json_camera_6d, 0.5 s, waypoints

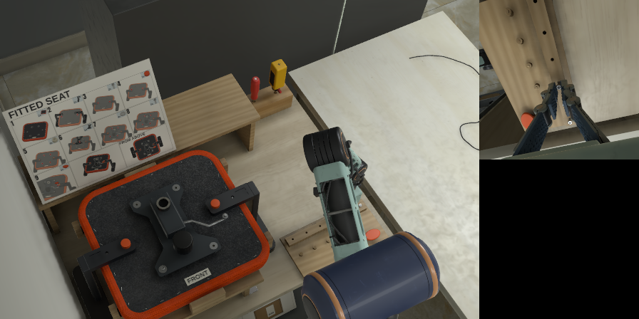R 300 168 2038, -3 54 84, -47 -75 46, 9. Base. Camera 1865, 3 -54 -84
{"arm": {"position": [0.300, 0.168, 2.038], "rotation": [-0.882, 0.382, -0.274, -0.469, -0.753, 0.461], "gripper": 0.009}, "base": [0.000, 0.000, 0.000]}

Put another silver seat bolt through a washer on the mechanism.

{"arm": {"position": [0.252, 0.098, 1.917], "rotation": [-0.882, 0.381, -0.276, -0.470, -0.752, 0.462], "gripper": 0.000}, "base": [0.000, 0.000, 0.000]}
